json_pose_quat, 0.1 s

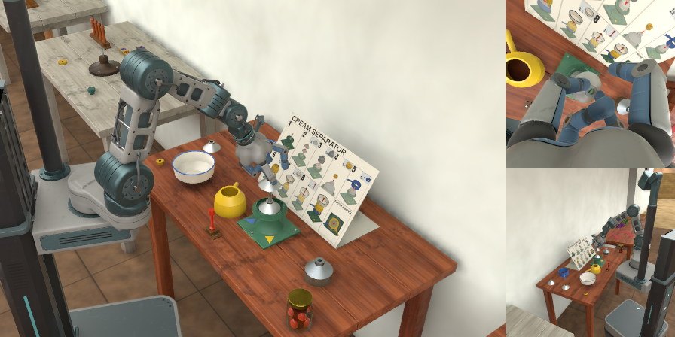R 552 7 198, 43 7 -90, 17 -99 1, 17, tips 0 -14 156, 52 0 157, 0 22 161, 23 0 98. Base. Camera 197 -1358 1216, 18 80 -58, 98 -22 0
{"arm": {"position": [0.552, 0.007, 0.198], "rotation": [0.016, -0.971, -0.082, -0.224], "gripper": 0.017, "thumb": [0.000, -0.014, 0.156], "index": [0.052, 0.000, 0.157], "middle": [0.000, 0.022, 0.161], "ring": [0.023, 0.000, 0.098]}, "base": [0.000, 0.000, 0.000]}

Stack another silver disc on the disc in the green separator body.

{"arm": {"position": [0.553, 0.003, 0.188], "rotation": [0.015, -0.971, -0.083, -0.225], "gripper": 0.003, "thumb": [0.000, -0.008, 0.153], "middle": [0.000, 0.012, 0.157], "ring": [0.023, 0.000, 0.099]}}
